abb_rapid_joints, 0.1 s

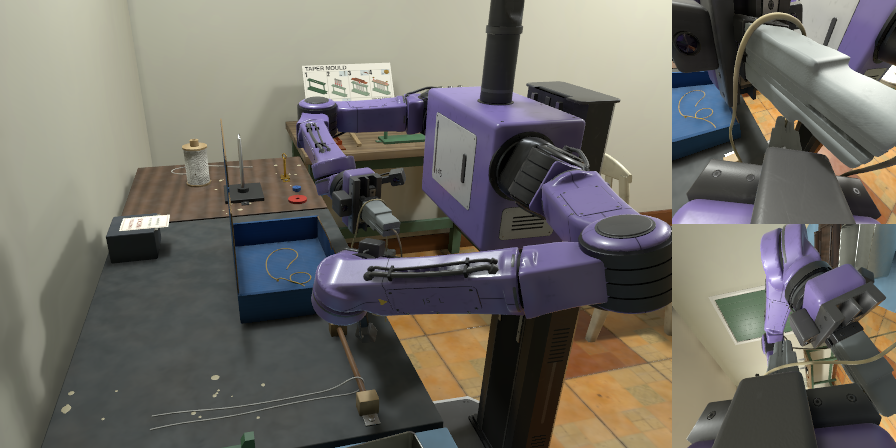R joints 90 11 86 102 7 -11 -3, 342 268 287, -19 98 -6, 1 -6 -100, 0. L joints 114 79 52 114 16 -105 -72, 323 209 199, -53 -80 -26, -83 55 0, 0. Torso joints 713. Base. Camera 560 968 626, -18 -89 -42, -98 19 0
T_ROB_R: MoveAbsJ [89.6,10.5,85.7,101.9,6.9,-11.3,-3.1], vmax, fine, tool0;
T_ROB_R: g_MoveTo 0.3;
T_ROB_L: MoveAbsJ [114.0,79.4,51.6,113.6,16.3,-104.8,-71.8], vmax, fine, tool0;
T_ROB_L: g_MoveTo 0.3;
Set_torso [712.8];
Set_base [0.0,0.0,0.0];

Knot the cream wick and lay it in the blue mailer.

T_ROB_R: g_MoveTo 0.0;
T_ROB_L: g_MoveTo 0.0;
